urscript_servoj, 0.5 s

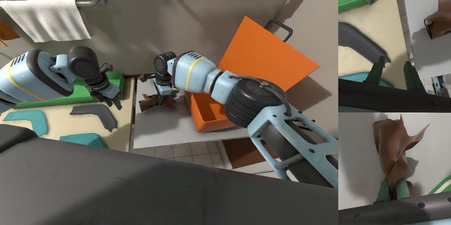R joints 105 -11 -92 46 94 -78 -64, 538 123 845, -12 18 -98, 86 51 -1, 9. L joints 91 62 -67 119 81 -96 43, 433 298 904, 0 -1 -100, -20 -98 1, 40. Torso joints 415. Base. Head 9 57. Camera 179 11 1307, 53 9 -84, 16 -99 0
servoj([1.8405, -0.1985, -1.5988, 0.8056, 1.6351, -1.3674, -1.1187]) # right
rq_move(233) # right
servoj([1.5928, 1.0759, -1.1679, 2.0783, 1.4108, -1.6801, 0.7492]) # left
rq_move(163) # left
set_torso([0.415])
set_base([0.000, 0.000, 0.0000])
set_head([0.1623, 0.9990])

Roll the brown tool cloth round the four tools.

servoj([1.8587, -0.1826, -1.5854, 0.8399, 1.6383, -1.3858, -1.0992]) # right
rq_move(238) # right
set_base([0.000, 0.000, 0.0001])
set_head([0.1611, 0.9990])
